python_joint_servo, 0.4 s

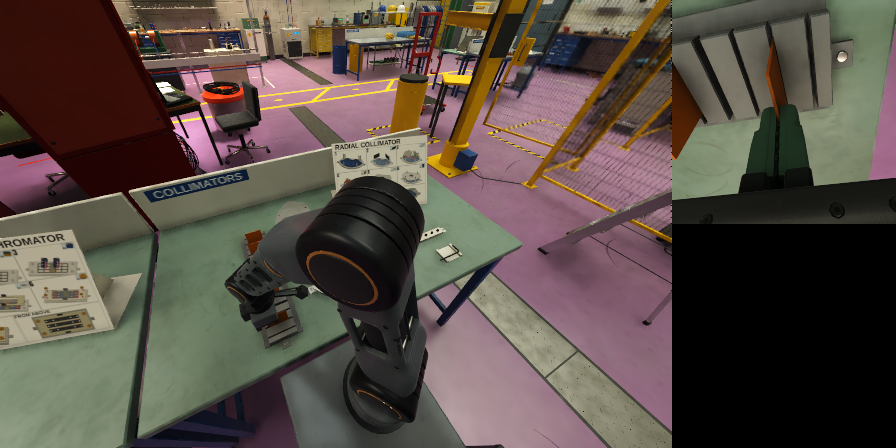R joints -35 8 135 0 36 127, 313 180 76, 0 0 -100, -100 3 0, 1. Torso joints 494. Base. Camera 13 130 675, 63 -32 -71, -45 -89 0
arm.servo_j([-0.620, 0.141, 2.361, -0.003, 0.635, 2.218])
arm.gripper.move(0.001)
torso.move(0.494)
base.move(0.000, 0.000, 0.000)

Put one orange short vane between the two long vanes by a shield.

arm.servo_j([-0.616, 0.001, 2.309, -0.002, 0.826, 2.209])
arm.gripper.move(0.000)
